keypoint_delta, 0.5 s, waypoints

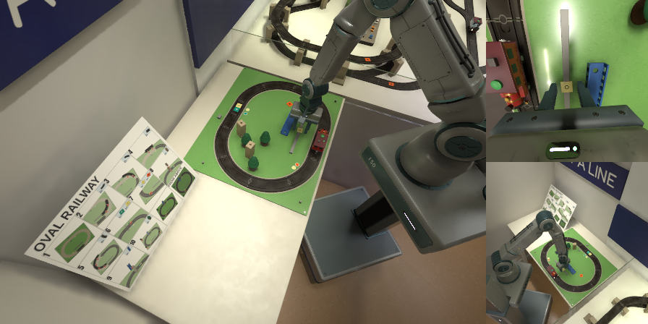R 253 791 628, 0 100 0, -94 0 34, 39. Base. Camera 1617, 2 86 51, 100 -2 0

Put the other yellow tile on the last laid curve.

R500474494478501508520501493
